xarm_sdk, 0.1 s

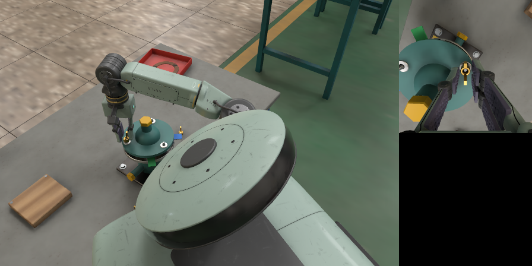R 683 -17 190, 0 0 -100, 57 82 0, 21. Base. Camera -135 164 1004, 62 -34 -71, -48 -88 0
arm.set_servo_cartesian([683.5, -17.1, 189.8, -179.9, 0.0, 145.4])
arm.set_gripper_position(148)
base.move(0.0, 0.0, 0.0)

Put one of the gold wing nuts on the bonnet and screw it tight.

arm.set_servo_cartesian([680.6, -3.7, 190.9, -179.9, 0.0, 145.8])
arm.set_gripper_position(250)
base.move(0.2, -0.2, 0.0)
